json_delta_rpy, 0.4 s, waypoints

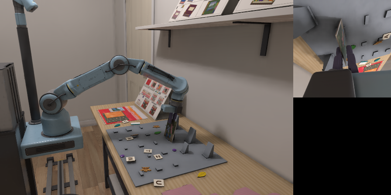R 640 -258 108, -18 0 -98, -98 0 18, 10. Base. Camera 114 -1167 541, 37 89 -28, 93 -38 0

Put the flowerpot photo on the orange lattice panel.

{"arm": {"position": {"x": -6.3, "y": -0.1, "z": 1.0}, "rotation": {"roll": 0.0, "pitch": 0.1, "yaw": 0.0}}}
